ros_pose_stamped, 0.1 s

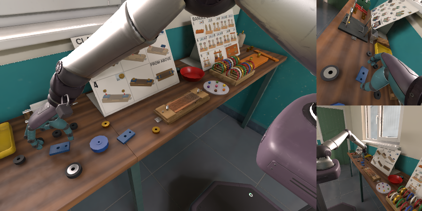R 561 493 44, 0 0 -100, 34 94 0, 70, tips 15 5 125, 23 90 125, 6 90 125, -10 40 66, -21 39 59. Base. Camera 125 452 446, 59 -50 -64, -63 -77 2
pose: {position: {x: 0.5606, y: 0.4932, z: 0.0444}, orientation: {x: 0.171, y: 0.985, z: 0.001, w: 0.002}}
gripper: {position: 0.0696}
thumb: {thumb_x: 0.0152, thumb_y: 0.0053, thumb_z: 0.1250}
index: {index_x: 0.0233, index_y: 0.0899, index_z: 0.1253}
middle: {middle_x: 0.0062, middle_y: 0.0898, middle_z: 0.1253}
ring: {ring_x: -0.0097, ring_y: 0.0400, ring_z: 0.0657}
little: {little_x: -0.0214, little_y: 0.0391, little_z: 0.0594}
base: {forward: 0.0000, left: 0.0000, turn_left: 0.000}

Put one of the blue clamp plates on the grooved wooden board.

pose: {position: {x: 0.5605, y: 0.4934, z: 0.0412}, orientation: {x: 0.171, y: 0.985, z: 0.002, w: 0.002}}
gripper: {position: 0.0725}
thumb: {thumb_x: 0.0153, thumb_y: 0.0031, thumb_z: 0.1248}
index: {index_x: 0.0233, index_y: 0.0905, index_z: 0.1252}
middle: {middle_x: 0.0063, middle_y: 0.0907, middle_z: 0.1252}
ring: {ring_x: -0.0098, ring_y: 0.0401, ring_z: 0.0664}
little: {little_x: -0.0212, little_y: 0.0392, little_z: 0.0601}
base: {forward: 0.0002, left: 0.0000, turn_left: 0.000}
